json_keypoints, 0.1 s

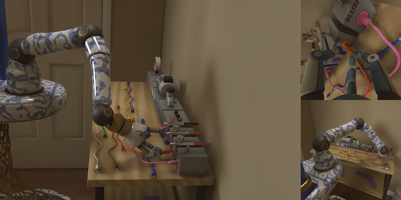R 607 -365 40, 83 8 -55, -55 -4 -84, 22, tips 0 -32 146, 7 10 146, -8 10 146. Base. Camera 404 -1501 660, 13 93 -35, 99 -11 6
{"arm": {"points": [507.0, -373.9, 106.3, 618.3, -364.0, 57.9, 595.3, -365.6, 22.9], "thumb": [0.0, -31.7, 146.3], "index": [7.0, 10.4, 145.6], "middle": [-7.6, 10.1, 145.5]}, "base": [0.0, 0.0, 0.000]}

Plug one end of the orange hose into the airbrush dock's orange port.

{"arm": {"points": [510.7, -373.2, 105.9, 619.2, -363.3, 53.2, 602.4, -364.5, 27.4], "thumb": [0.0, -32.3, 145.8], "index": [1.0, 4.7, 141.6], "middle": [-0.6, 5.5, 141.6]}, "base": [-0.1, 0.0, 0.000]}
